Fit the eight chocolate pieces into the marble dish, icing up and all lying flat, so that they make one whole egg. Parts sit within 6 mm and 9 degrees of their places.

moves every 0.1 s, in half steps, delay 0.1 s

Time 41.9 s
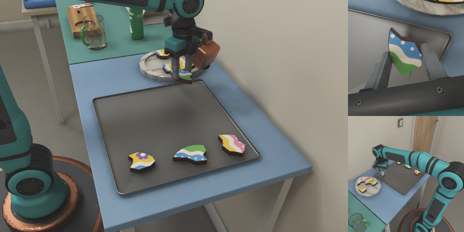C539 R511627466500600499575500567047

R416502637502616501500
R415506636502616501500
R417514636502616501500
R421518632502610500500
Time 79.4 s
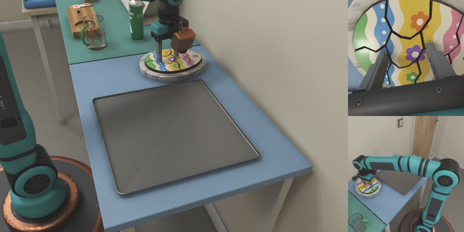C539 R501633502500600499583501555060

R500466500501500498540
R499440502501500498540
R498418506501500498540
R498404511500500500522
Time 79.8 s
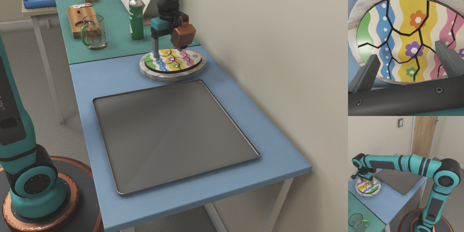C539 R501628502500600500583500555099

R499398516
R498398518
R499400516
R498414513
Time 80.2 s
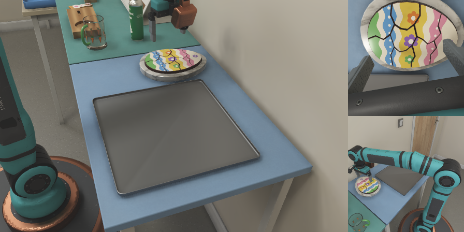C539 R501613504500600500583500555110

R497432508
R497458505
hold
R498490499
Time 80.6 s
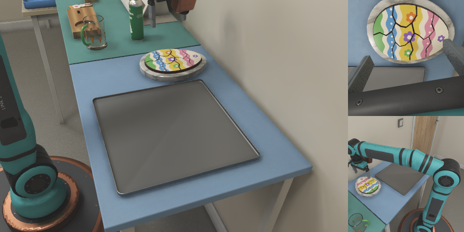C539 R501602506500600500583500555110

hold
hold
R498498499
hold
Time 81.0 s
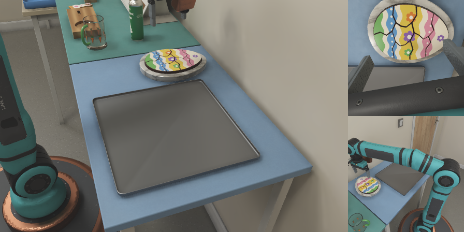C539 R501602506500600500583500555110

hold
hold
hold
hold
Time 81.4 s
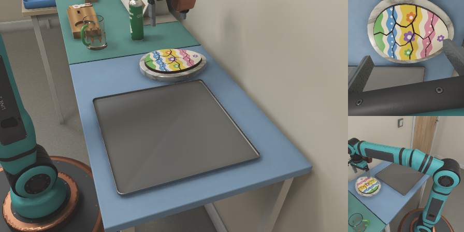C539 R501602506500600500583500555110

done
